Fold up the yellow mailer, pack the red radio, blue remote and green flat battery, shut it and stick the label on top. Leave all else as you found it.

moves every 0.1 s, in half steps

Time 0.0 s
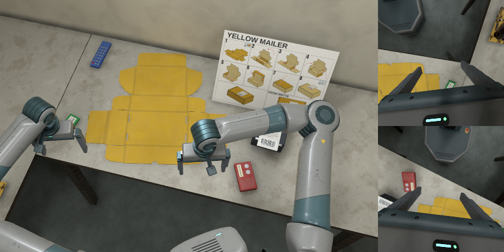C563 R516813369500600500400500493128e598755384 L399813386500600500400500493128e359758312

R501498498 L501498498
B501503498
B502512494
L501498498 B505524488
B508536483
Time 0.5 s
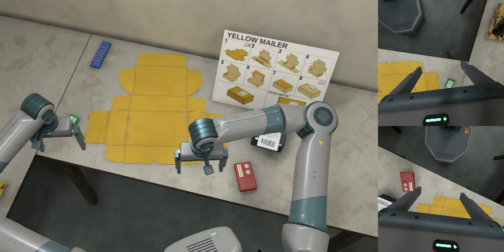C563 R513813370500600500400500495128e596755384 L396812390500600500400500495128e355758315

B510546478
B512554474
B514560470
B515564468
B515565468
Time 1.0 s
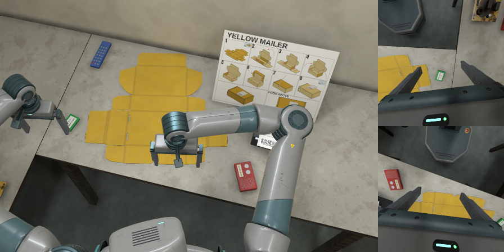C563 R493813375500600500400500506128e579755381 L379813407500600500400500506128e333758336

B514563468
B513560470
B512555473
B511547477
B508536482
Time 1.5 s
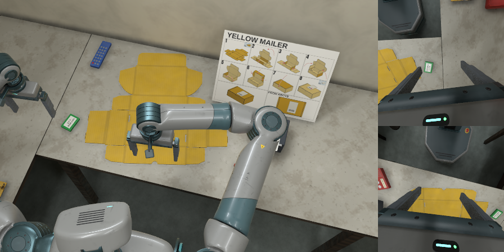C563 R475813383500600500401500515128e561755379 L365813425500600500401500515128e312758360

B505525487
B503513493
R505498494
hold
hold
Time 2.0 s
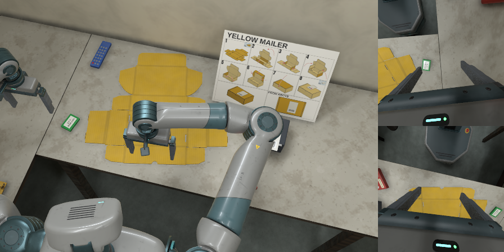C563 R474813384500600500401500517128e558755379 L364813428500600500401500517128e307758366

hold
hold
hold
hold
hold
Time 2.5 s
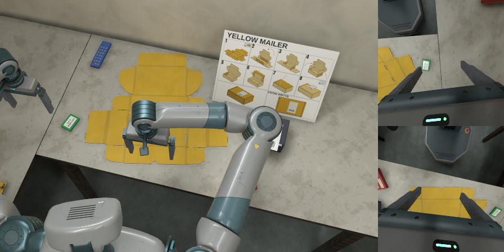C563 R473813384500600500401500517128e557755379 L364813429500600500401500517128e307758366

hold
hold
R504500501 L506500500
R522508524500498500500 L525508508500498500500
R544518550 L548518517
R568530581500496500500 L576530530500496500500
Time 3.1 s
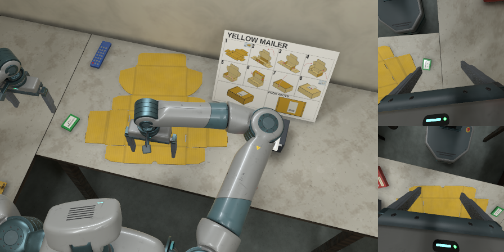C563 R476814387500600500401500516128e560757378 L367814430500600500401500516128e309758369

R585538601500494500487 L597538540500494500487
R592544611502492501500 L609542545500492500500
R594544615503492500477 L612544547502492501472e582504580
R594544615503494500500 L612546547503492500500
R596542615503494500481e522524487 L613546546503492500480
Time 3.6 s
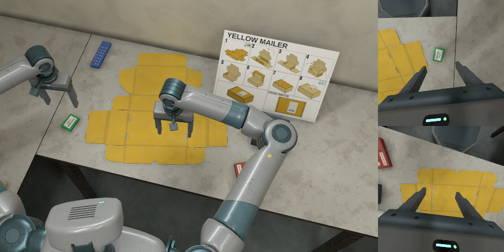C563 R494823411500600499401500511097e570765373 L388824440499600499401500511095e324759384

R596542615503494500500 L613546546501492498500
R595542617503494500481 L613546546500494500479
R595542617503494500500 L612546547501494498500
R595544617503492500481 L609550545503494500480
R591552613504492498500e472526518 L597560540503492500500e593530547
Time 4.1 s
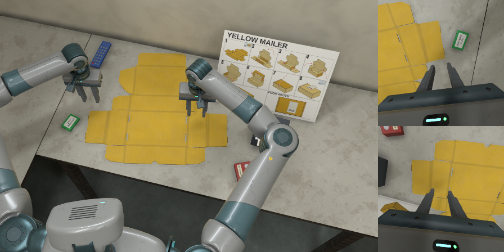C563 R514833436499600499400499507040e571770373 L412834450500600499400500506034e345764399

R584562605504494498481e465524523 L582570533503494500480e583536541
R562572578504496498500 L553572521e559534526
R538578548504498498480 L526568509501498498486
R516566521 L507552501
R502552507 L500538497
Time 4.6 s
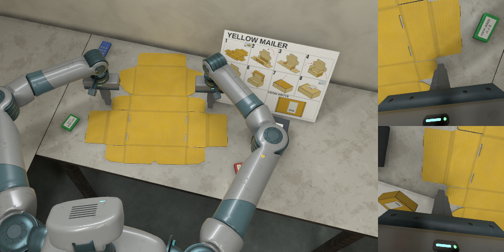C563 R527848451500600499400500504000e566776375 L423849455500600499400500503000e356770404

R499530502 L500524497
hold
hold
hold
R490506499 L507506498
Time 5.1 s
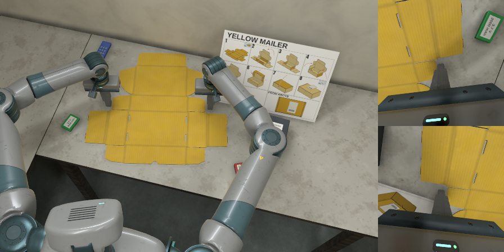C563 R526850452500600500400500504000e565778376 L423850455500600500400500503000e356771404

R479502500500498500500 L513502498
R476500501 L515500497
L515498497
R487494500 L511492496
R491486498 L508486496
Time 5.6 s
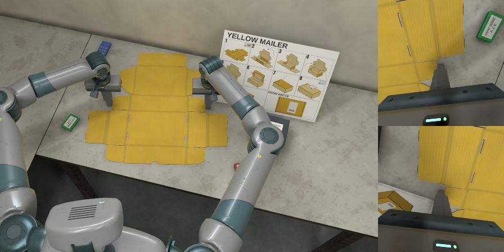C563 R524850452501600500400501503000e564778376 L424850455499600500400499502000e357771404

R488476498 L511474496
R484464497500500503500 L512464495
R481458497500500506500 L517458496
R476454498501500508500 L522456495501500493500
R469454500501500514500 L529454496499500486500
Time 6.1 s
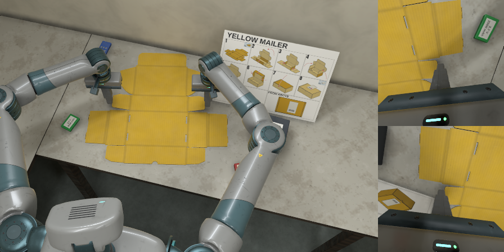C563 R523844452500600500400500503000e564775377 L426844455499600500400499502000e358768404

R462456499502500520500 L537454497500500479500
R452458498501500524500 L545458496499502476500
R453466500501498524500 L545464496499502476500
R497486497498498512500 L501484498499502489500e488496495
R548514496498500496500e513504490 L452512498499500504500
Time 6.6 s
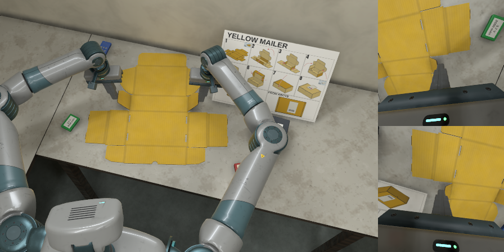C563 R517836452487599500401487503000e565774376 L432836455513599499401513503000e355767404

R566554496500500484500e510512495 L432554500501500517500
R551578496501500480500 L449580499502500520500
R514574496 L485576496
R490548499500500497500 L510546498500500503500
R477506499502500510500 L523506498501500490500
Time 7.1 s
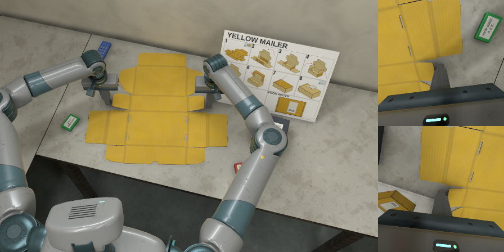C563 R524849452496600500400496503000e565778375 L424849455504600499400504503000e355771403

R474482497502500520500 L524480497501500480500
R471462497502500528500 L528462495500500472500
R467454499501500533500 L534454494499500467500
R456448500500500534500 L545450496499500467500
R445450500500500531500 L555450497499500470500
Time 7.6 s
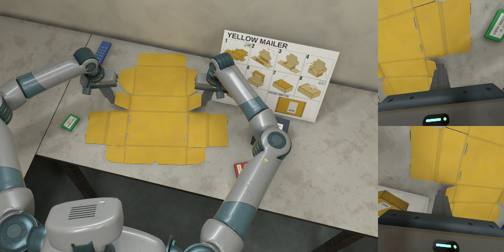C563 R518842452478598501402478503000e568779374 L430842455522598499402522503000e349772401

R433460501501500524500 L568460497499500476500
R423476501500500518500 L576474496500500482500
R420494498e466508519 L580494495
R422508500500500506500e463510519 L578508495
R429520500e462510520 L572520495500500497500
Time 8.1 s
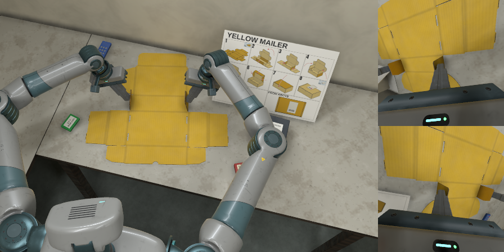C563 R501839453466594501406466503000e563781377 L447838454533594499406533503000e357774404

R438528500 L564528496
R446534499 L554534495
R456538500 L544538495e542516512
R470542498500500503500 L529540496501500498500e525518505
R488534498 L513534498
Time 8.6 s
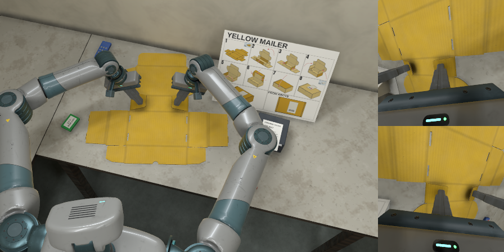C563 R492845453466594501406466503000e558784379 L457845454534594499406534502000e364777406

R517490496501500496500 L484490497502500504500
R545440490500500487500 L455442494500500513500
R586420476501500474500 L415422483501500524500
R612428453499500467500 L386430462501500533500
R612462417499500467500e577456458 L381464424501500533500e433452477
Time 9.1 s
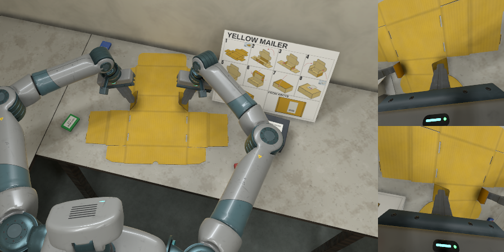C563 R503838450476597501403476503000e564778376 L446838452524597500403524503000e358770405

R597492385498500472500e591474441 L396492391501500530500e426466469
R574518359498500477500 L417514362499500523500e428482468
R559526346498500480500 L432526351499500520500
R550532341497500482500 L438532343497500519500
R543534343497500485500 L444534346499500517500
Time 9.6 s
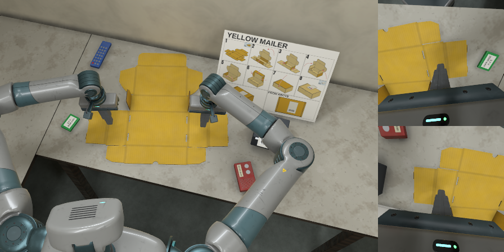C563 R519839422493600502400493503000e584775362 L428839425507600501400507503000e342766398

R535542362498500487500e557516438 L454542365498500514500
R523550386496500492500e541520451 L468548389
R512550421e523520470 L482550422498500506500
R504546449 L491546448
R499528473 L499528473
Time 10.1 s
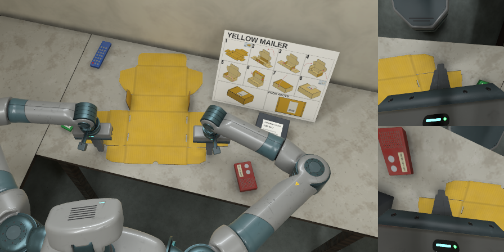C563 R525849400500600501400500503000e594779351 L421849403500600501400500502000e337770395

hold
hold
hold
R492502494 L513502490
R489502491500498500500 L523500485
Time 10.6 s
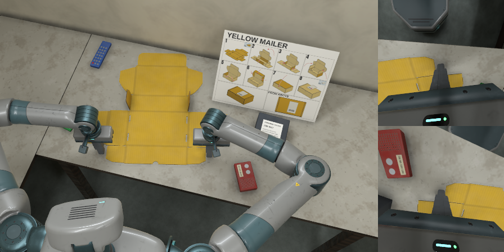C563 R524850399500600500400500503000e594780351 L422850402500600501400500502000e338771395

R488500493 L524500487
L518498491
R493494496 L508492496
R493486496499500502500 L510486498
R490476497 L511476499
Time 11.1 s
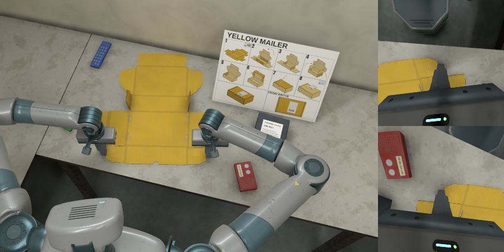C563 R524849398501600500400501503000e594779351 L424849401498600500400498502000e341770397

R486466498 L514466499500500497500
R482460500499498504500 L517460499500500494500
R477456499501500508500 L520456498499500492500
R469454500501500514500 L528454498500500484500
R463456500500500521500 L535456498500500479500
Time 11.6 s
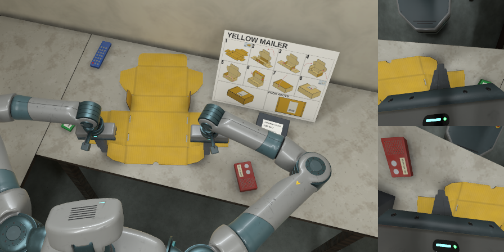C563 R521841398498600500400498503000e594776352 L427841400502600500400502502000e341767397

R453460500501500524500 L545458499501500474500e491490492
R455466501501500524500 L543466499499500476500
R498486499501500511500e514498483 L500484500499500489500
R551510498500500497500 L449510502499500504500
R568550497500500484500 L430550499501500517500
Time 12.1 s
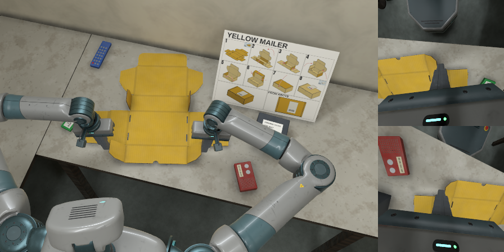C563 R521838399490599500401490503000e596775349 L427838401510600499401510502000e337765394

R551580496501500480500 L449582496502500520500
R515576497 L484576497
R492546501500500497500 L510546501500500503500
R476508501499500510500 L521506500501500490500
R473480498502500520500 L525480498501500480500
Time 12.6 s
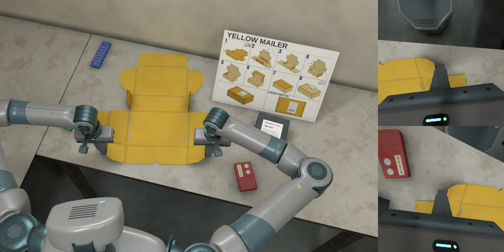C563 R523849399493600500400493502000e596780349 L425848401506600500400506502000e337771395

R471464497502500528500 L527464496500500472500
R467454499501500533500 L532456496499500467500
R456450500500500534500 L545450496499500467500
R445448500501500530500 L557448498500500469500
R431460502501500524500e493498512 L568460497499500476500e512496507
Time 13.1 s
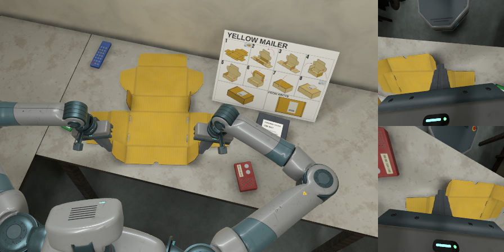C563 R514839399472596501404472502000e599780344 L434839400528596500404528502000e331771390

R423476501500500518500 L576476496500500482500
R421494501 L579496496499500489500
R423510501 L576510496
R429520500 L571520497
R435528500 L564528496
